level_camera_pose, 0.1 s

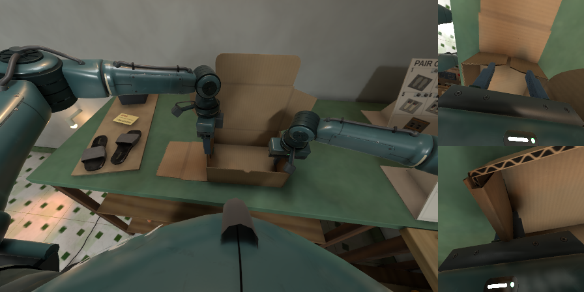R 215 464 345, 2 98 21, -100 0 9, 9. L -32 392 372, 0 100 -1, 11 1 99, 65. Base. Head 5 48. Camera 488, 0 74 67, 100 0 0
R554616336502598521400500509009 L492598343500600499511501599065 B500500500 E500500

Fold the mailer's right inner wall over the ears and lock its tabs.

R555621336508598520401506510024 L492601343499600497511503599065
